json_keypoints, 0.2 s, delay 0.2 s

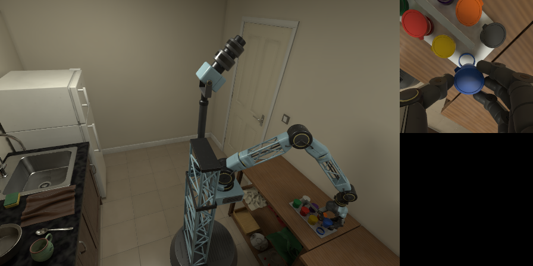R 702 -346 140, 0 0 -100, 71 -71 0, 52, tips 0 -34 175, 30 26 177, 0 41 178, -30 25 177. Base. Camera -406 -870 1261, 25 81 -53, 96 -25 7
{"arm": {"points": [702.1, -346.4, 259.9, 677.1, -320.5, 140.0, 727.7, -371.2, 139.9], "thumb": [0.0, -33.5, 175.3], "index": [30.3, 25.6, 177.4], "middle": [0.0, 41.4, 178.0], "ring": [-30.3, 24.6, 177.0]}, "base": [0.0, 0.0, 0.000]}

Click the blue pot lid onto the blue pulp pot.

{"arm": {"points": [700.0, -341.5, 203.8, 680.4, -321.3, 83.7, 720.8, -361.7, 83.9], "thumb": [0.0, -22.5, 172.3], "index": [30.3, 19.6, 175.4], "middle": [0.0, 34.4, 178.0], "ring": [-30.3, 19.6, 176.1]}}
